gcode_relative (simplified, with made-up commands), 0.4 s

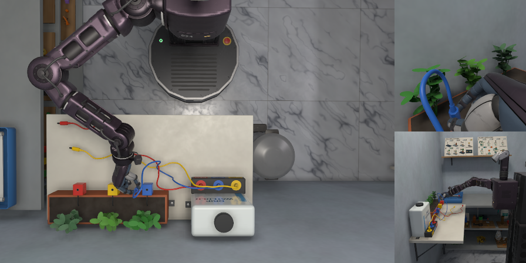R 605 -198 174, 59 50 -63, 68 -73 5, 3, tips 13 29 104, 13 50 105, 6 37 53, -9 34 48, -18 34 43. Base. Camera 397 -21 1207, 2 2 -100, 0 100 2

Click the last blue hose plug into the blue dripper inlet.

G91 G1 X10.8 Y18.2 Z-14.1 A4.2 B-1.2 C-2.2 S0.0
